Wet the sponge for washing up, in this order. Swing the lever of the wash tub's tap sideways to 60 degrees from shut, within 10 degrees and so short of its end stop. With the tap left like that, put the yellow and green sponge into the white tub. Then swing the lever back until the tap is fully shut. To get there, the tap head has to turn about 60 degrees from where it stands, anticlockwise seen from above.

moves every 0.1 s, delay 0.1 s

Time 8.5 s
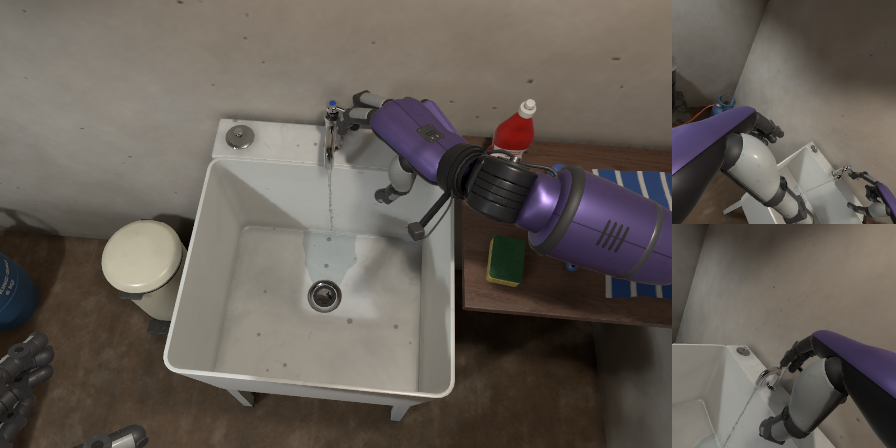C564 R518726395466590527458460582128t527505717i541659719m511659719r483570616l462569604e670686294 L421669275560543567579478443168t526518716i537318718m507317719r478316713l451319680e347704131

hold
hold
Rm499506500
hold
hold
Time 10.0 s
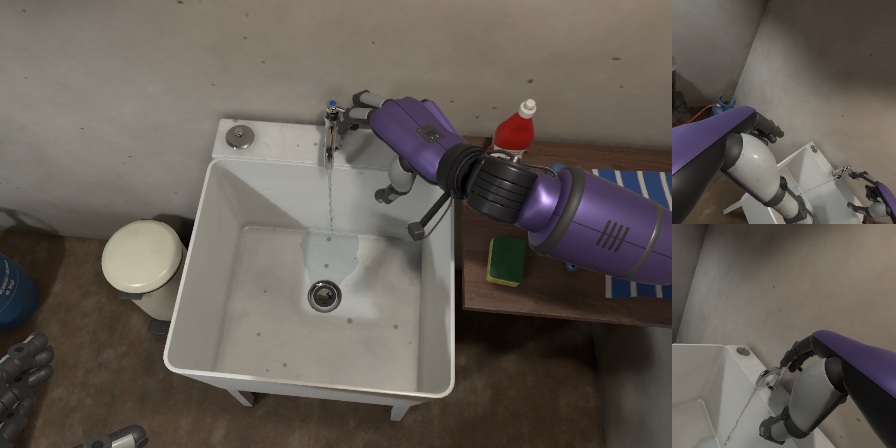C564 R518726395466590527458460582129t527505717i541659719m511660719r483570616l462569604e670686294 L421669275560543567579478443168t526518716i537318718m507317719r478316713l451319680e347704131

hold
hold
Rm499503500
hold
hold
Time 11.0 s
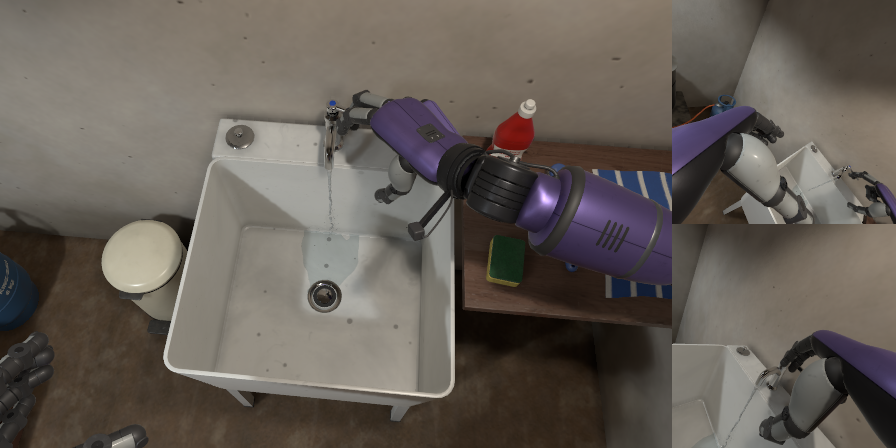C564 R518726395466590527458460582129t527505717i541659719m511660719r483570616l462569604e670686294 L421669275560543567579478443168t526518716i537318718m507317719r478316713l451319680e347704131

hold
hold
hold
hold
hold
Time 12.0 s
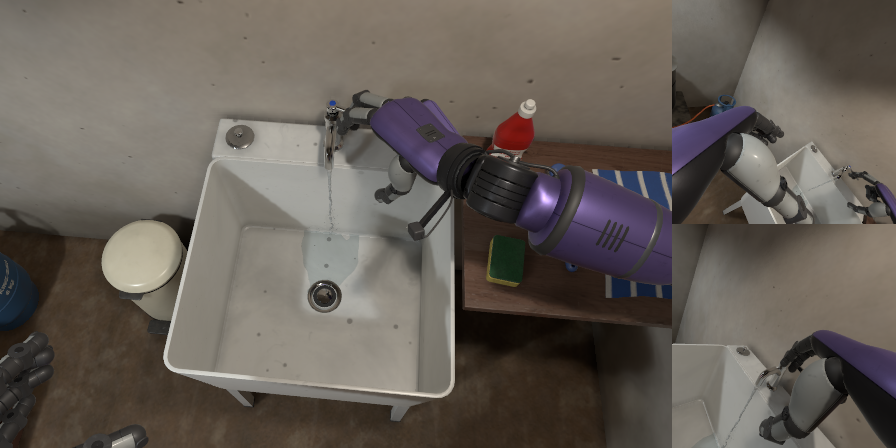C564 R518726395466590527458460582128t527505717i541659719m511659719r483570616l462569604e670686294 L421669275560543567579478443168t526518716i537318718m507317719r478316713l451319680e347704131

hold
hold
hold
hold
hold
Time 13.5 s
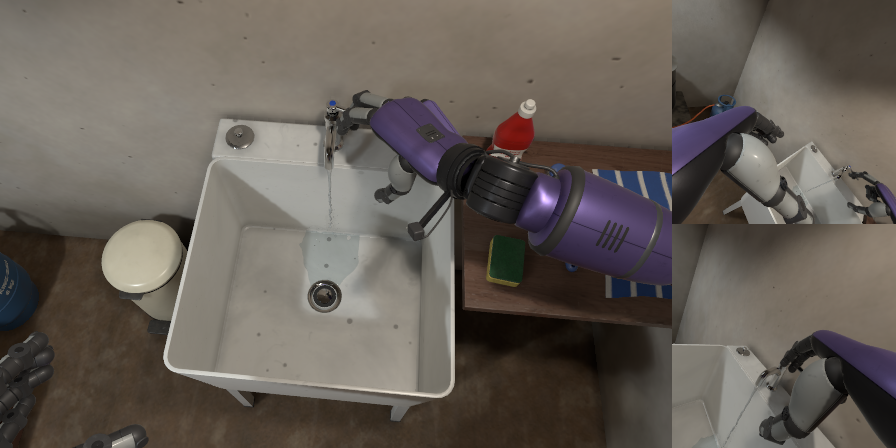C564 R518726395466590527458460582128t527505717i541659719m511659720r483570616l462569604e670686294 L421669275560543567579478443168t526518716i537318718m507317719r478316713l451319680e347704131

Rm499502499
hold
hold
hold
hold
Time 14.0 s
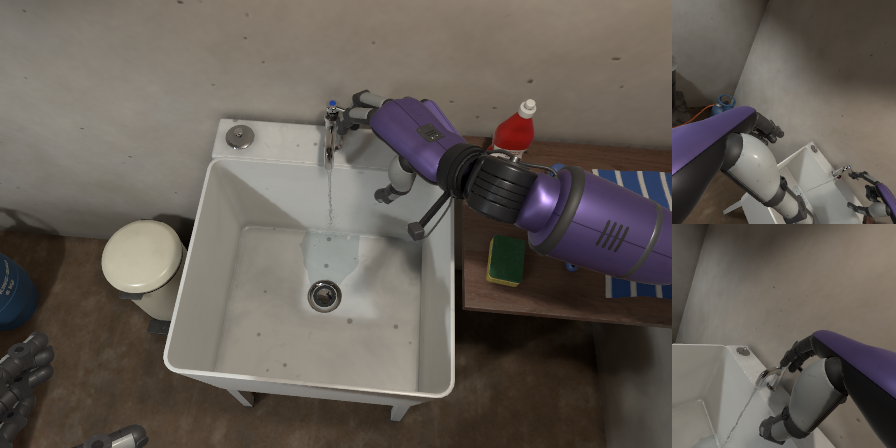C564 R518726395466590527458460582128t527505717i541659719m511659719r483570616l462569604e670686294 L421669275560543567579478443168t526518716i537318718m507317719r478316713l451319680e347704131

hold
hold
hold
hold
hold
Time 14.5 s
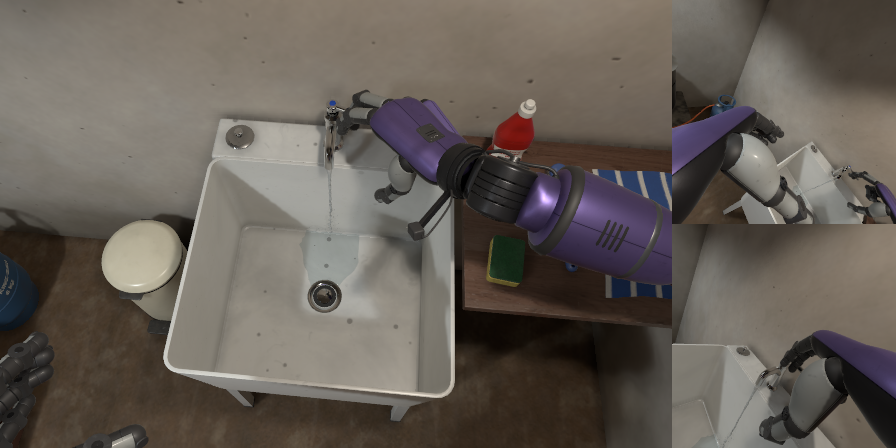C564 R518726395466590527458460582128t527505717i541659719m511659719r483570616l462569604e670686294 L421669275560543567579478443168t526518716i537318718m507317719r478316713l451319680e347704131

hold
hold
hold
hold
hold
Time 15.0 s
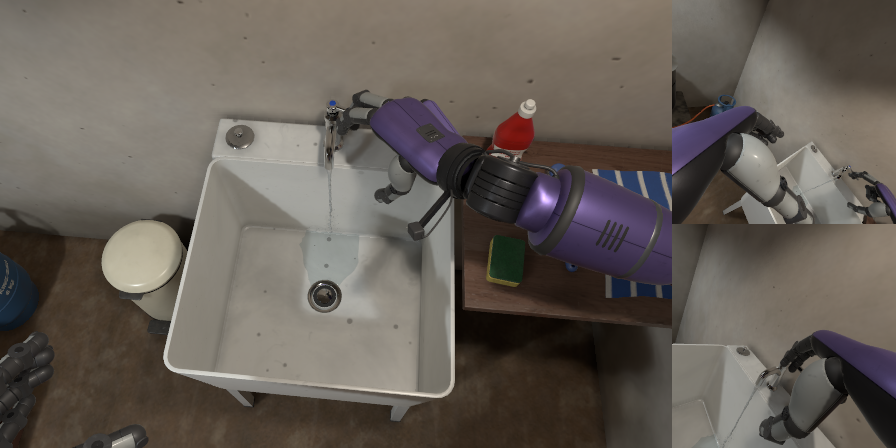C564 R518726395466590527458460582128t527505717i541659719m511659719r483570616l462569604e670686294 L421669275560543567579478443168t526518716i537318718m507317719r478316713l451319680e347704131

Rm499502501
hold
hold
hold
R499498497
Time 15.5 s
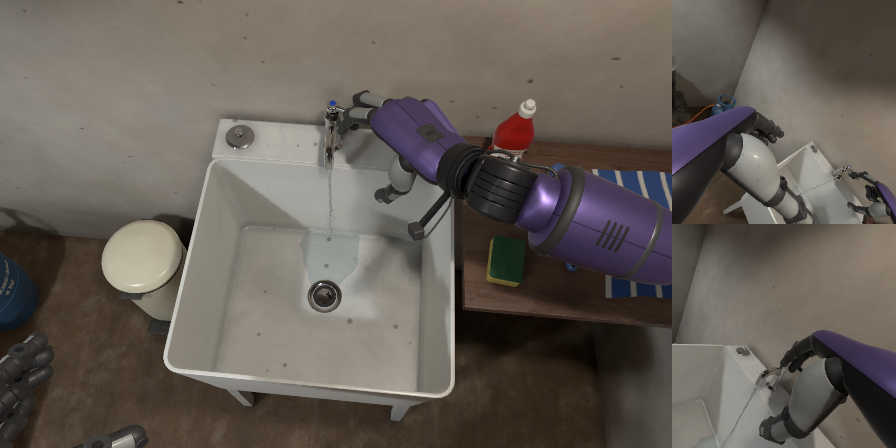C564 R518726395466590527458460582128t527505717i541659719m511659720r483570616l462569604e670686294 L421669275560543567579478443168t526518716i537318718m507317719r478316713l451319680e347704131

R497495492
R496488486500503502500
R497482482500506504500m501499499
R502481476500509506500m501498499
R509485471499511508500
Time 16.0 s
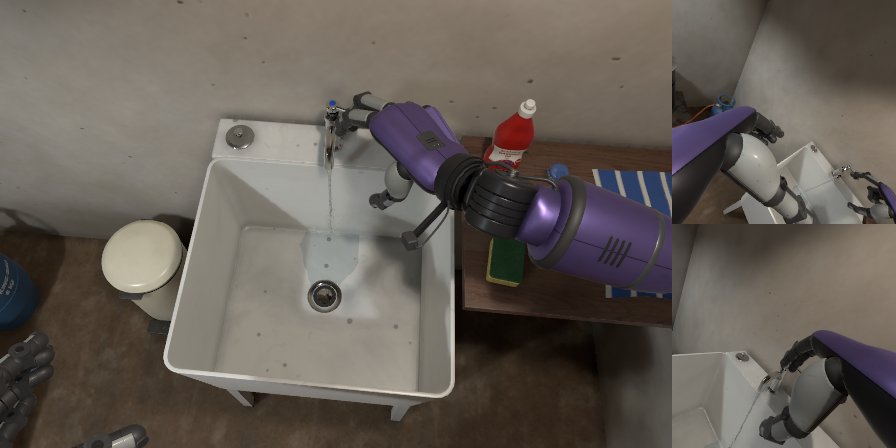C564 R516720389463588529466458584129t527505717i541659719m511660719r483570616l462569604e671686294 L421669275560543567579478443168t526518716i537318718m507317719r478316713l451319680e347704131

R521496469497513508500
R533506470495513508500
R541513474494511506500
R546515479493509503500
R547514482492508500500
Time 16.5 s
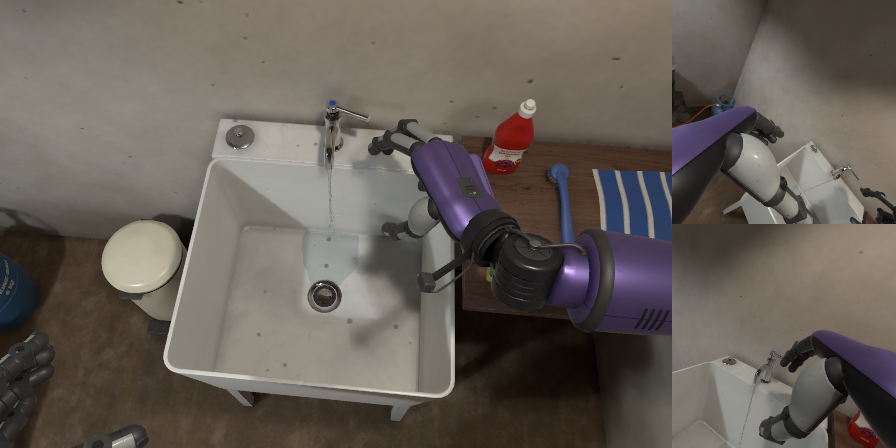C564 R529720373455582536495457590128t527505717i541659719m511659719r483570616l462569604e684672285 L422669276561543567579478443168t526518716i537318718m507317719r478316713l451319680e347704131

R547511485492507499500e513465485
R549509485492506499500e513470481
R551507485492506498500e510468480
R551506483492507498500
R551506482492507497500
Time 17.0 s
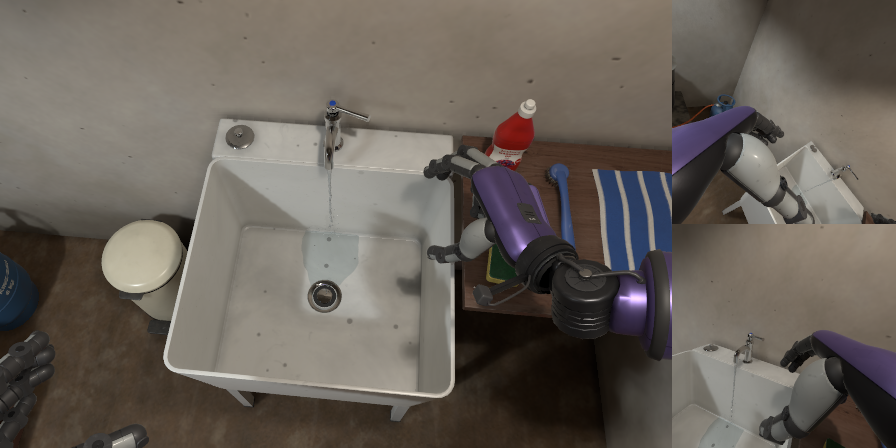C564 R554726364456584532508468594128t527505717i541659719m511659719r483570616l462569604e694640269 L422669276561543567579478443168t526518716i537318718m507317719r478316713l451319680e347705131

R551504483492506497500
R552504484491506496500
R551505483490506495500
R549505483489507494500
R545509484488507492500e485466496
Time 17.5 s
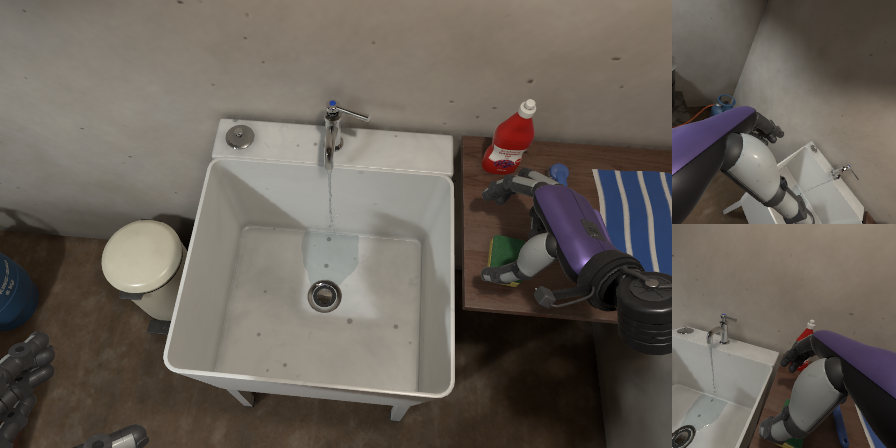C564 R580730353461589524518482597128t527505717i541659719m511659719r483570616l462569604e699616248 L421669276561543567579478443168t526518716i537318718m507317719r478316713l451319680e347705131

R538515486488507491500e479470510
R525513491491505493500e481483518
R512506496495502496500e488496520
hold
hold
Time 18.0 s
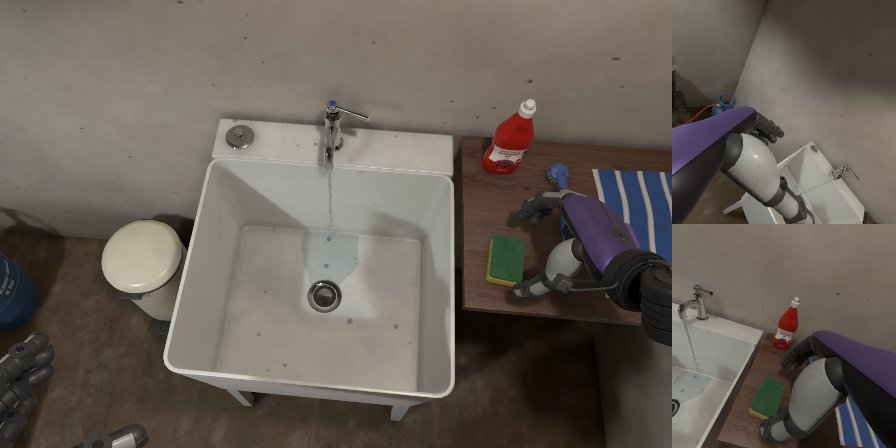C564 R594735347470595513526495597128t527505717i541659719m511659719r483570616l462569604e694602242 L422669276560543567579478443168t526518716i537318718m507317719r478316713l451319680e347704131

hold
R501500499
R502500499
R503500498
hold
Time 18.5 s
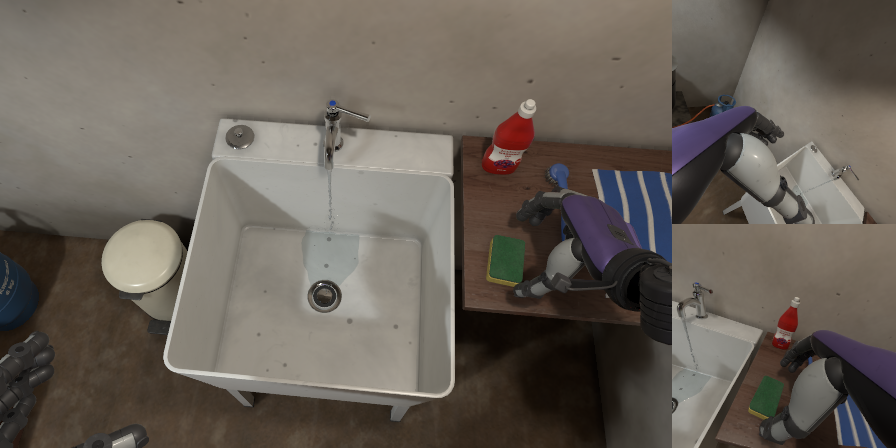C564 R595735347471595512526495597128t527505717i541659719m511659719r483570616l462569604e693601243 L421669276560543567579478443168t526518716i537318718m507317719r478316713l451319680e347704131

hold
hold
hold
hold
hold
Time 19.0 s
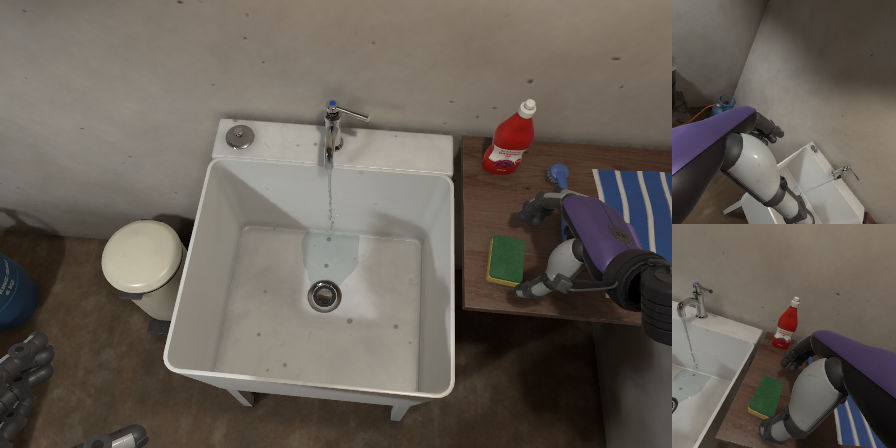C564 R595735347471595512525495597128t527505717i541659719m511659719r483570616l462569604e694601243 L421669276560543567579478443168t526518716i537318718m507317719r478316713l451319680e347704131

hold
hold
hold
hold
hold
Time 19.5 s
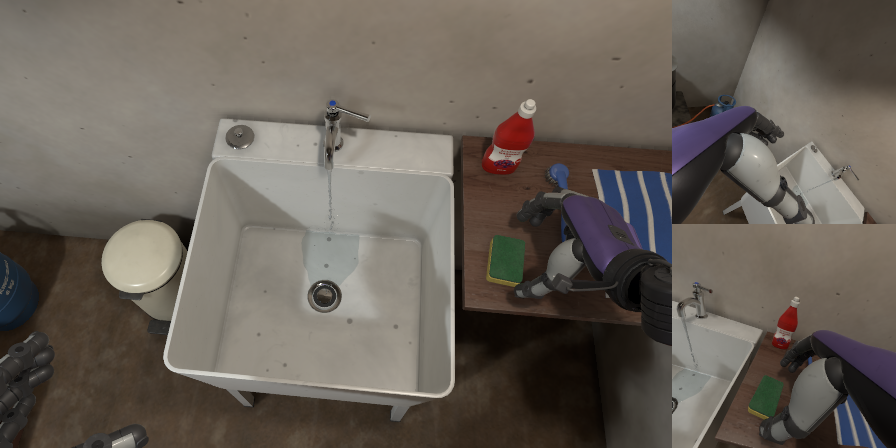C564 R595735347471595512525495597128t527505717i541659719m511659719r483570616l462569604e694601243 L421669276560543567579478443168t526518716i537318718m507317719r478316713l451319680e347704131

hold
hold
hold
hold
hold
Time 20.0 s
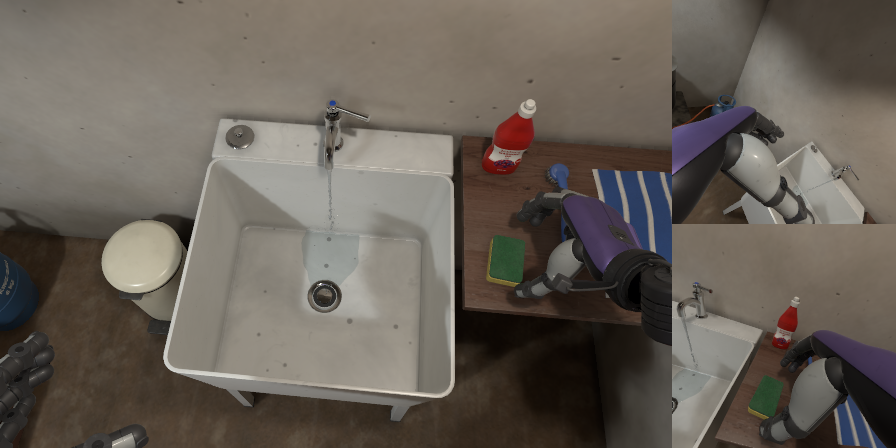C564 R595735347471595512525495597128t527505717i541659719m511659719r483570616l462569604e694601243 L421669276560543567579478443168t526518716i537318718m507317719r478316713l451319680e347704131

hold
hold
hold
hold
hold
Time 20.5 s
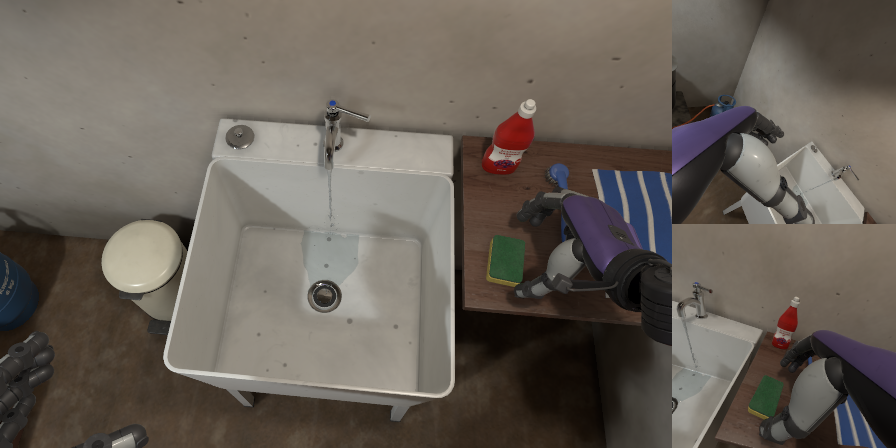C564 R595735347471595512525495597128t527505717i541659719m511659719r483570616l462569604e694601243 L421669276560543567579478443168t526518716i537318718m507317719r478316713l451319680e347704131

hold
hold
hold
hold
hold
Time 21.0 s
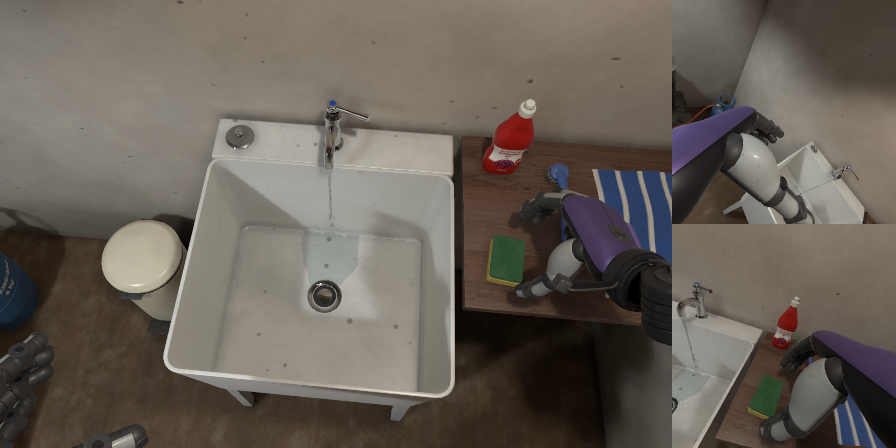C564 R595735347471595512525495597128t527505717i541659719m511659719r483570616l462569604e694601243 L421669276560543567579478443168t526518716i537318718m507317719r478316713l451319680e347704131

hold
hold
hold
hold
hold
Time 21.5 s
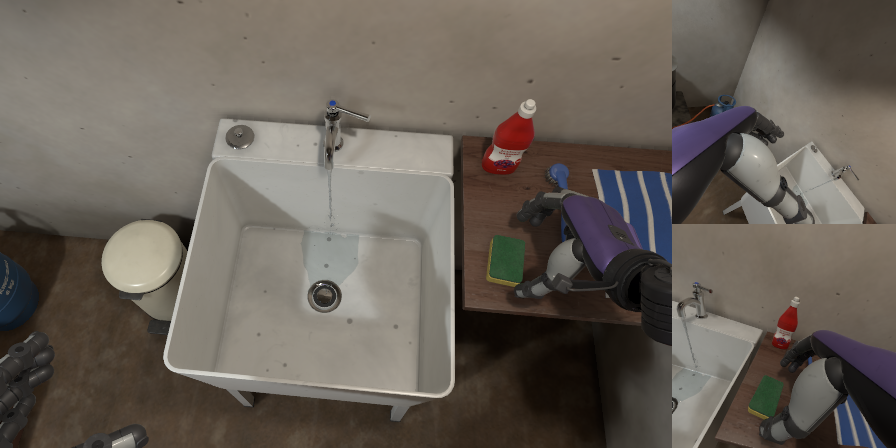C564 R595735347471595512525495597128t527505717i541659719m511659719r483570616l462569604e694601243 L421669276560543567579478443168t526518716i537318718m507317719r478316713l451319680e347704131

hold
hold
hold
hold
hold
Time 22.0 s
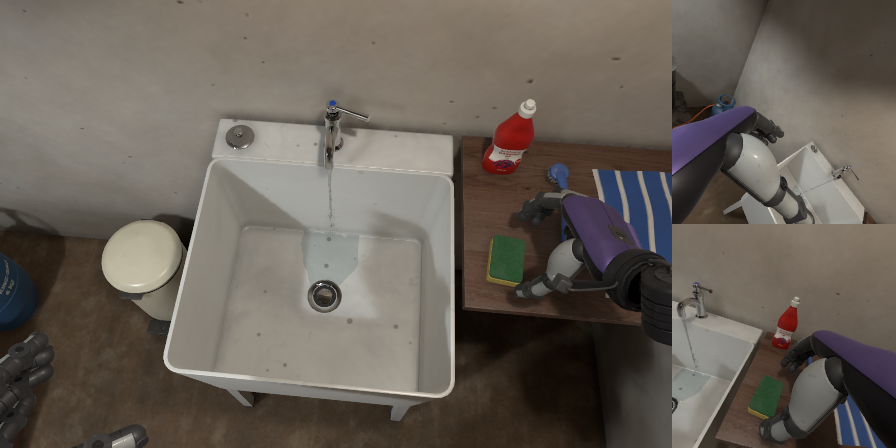C564 R595735347471595512525495597128t527505717i541659719m511659719r483570616l462569604e694601243 L421669276560543567579478443168t526518716i537318718m507317719r478316713l451319680e347704131

hold
hold
hold
hold
hold
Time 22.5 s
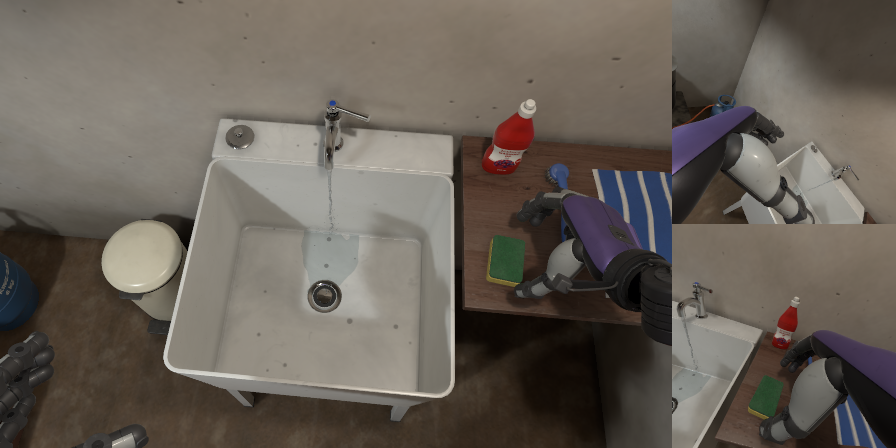C564 R595735347471595512525495597128t527505717i541659719m511659719r483570616l462569604e694601243 L421669276560543567579478443168t526518716i537318718m507317719r478316713l451319680e347704131

hold
hold
hold
hold
hold
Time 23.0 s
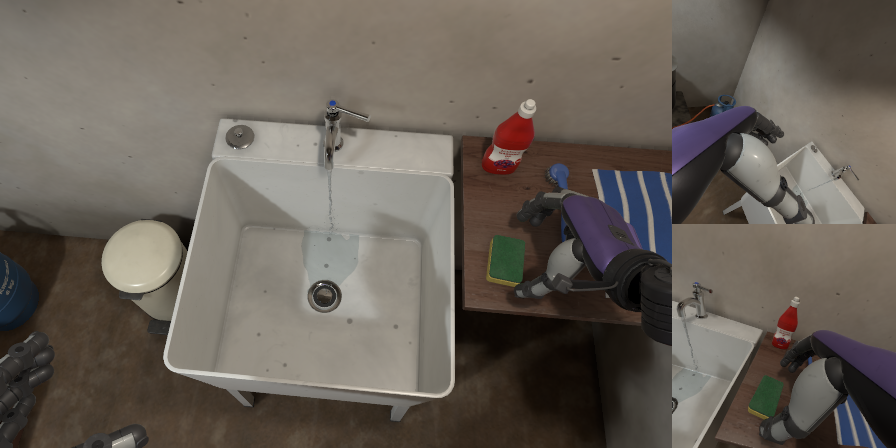C564 R595735347471595512525495597128t527505717i541659719m511659719r483570616l462569604e694601243 L421669276560543567579478443168t526518716i537318718m507317719r478316713l451319680e347704131

hold
hold
hold
hold
hold
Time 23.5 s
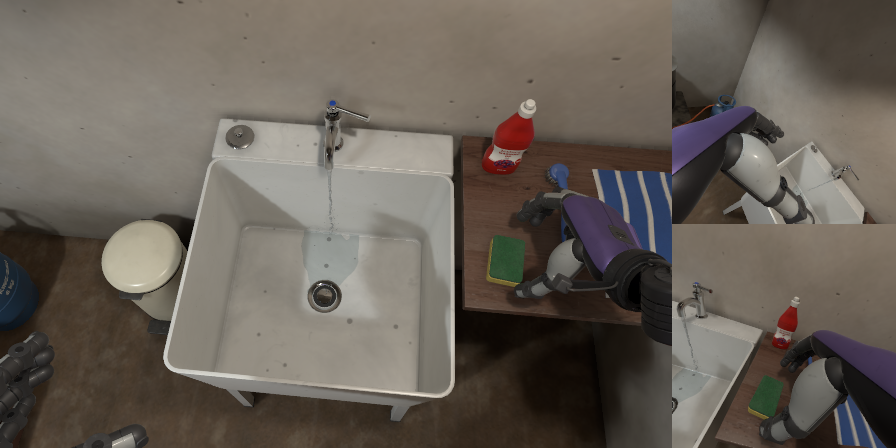C564 R595735347471595512525495597128t527505717i541659719m511659719r483570616l462569604e694601243 L421669276560543567579478443168t526518716i537318718m507317719r478316713l451319680e347704131

hold
hold
hold
hold
hold
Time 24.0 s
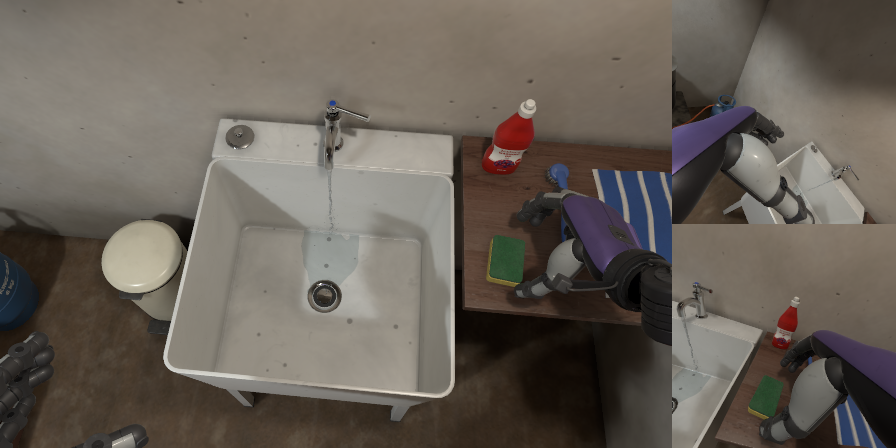C564 R595735347471595512525495597128t527505717i541659719m511659719r483570616l462569604e694601243 L421669276560543567579478443168t526518716i537318718m507317719r478316713l451319680e347704131

hold
hold
hold
hold
hold
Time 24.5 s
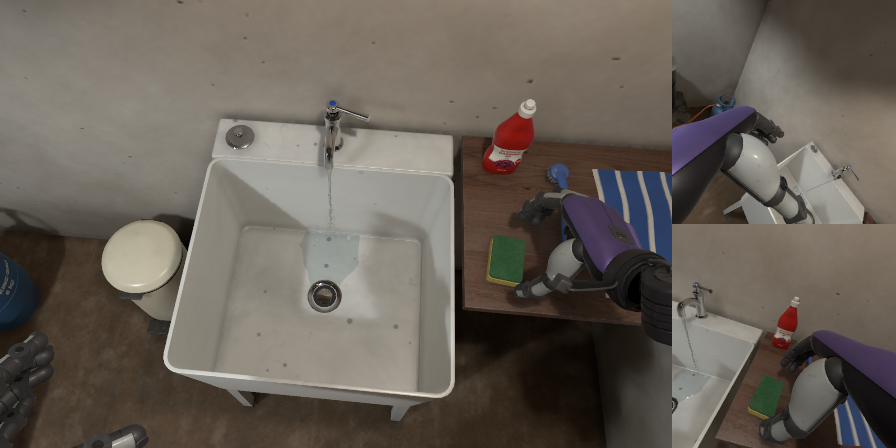C564 R595735347471595512525495597128t527505717i541659719m511659719r483570616l462569604e694601243 L421669276560543567579478443168t526518716i537318718m507317719r478316713l451319680e347704131

hold
hold
hold
hold
hold
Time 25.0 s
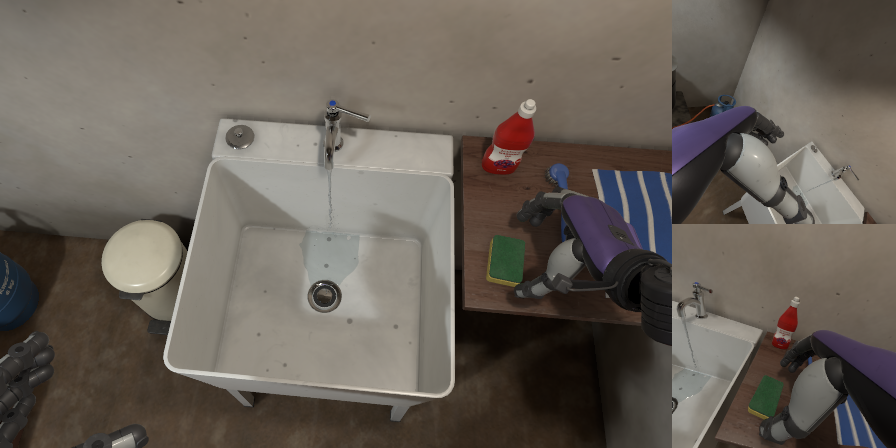C564 R595735347471595512525495597128t527505717i541659719m511659719r483570616l462569604e694601243 L421669276560543567579478443168t526518716i537318718m507317719r478316713l451319680e347704131

hold
hold
hold
hold
hold
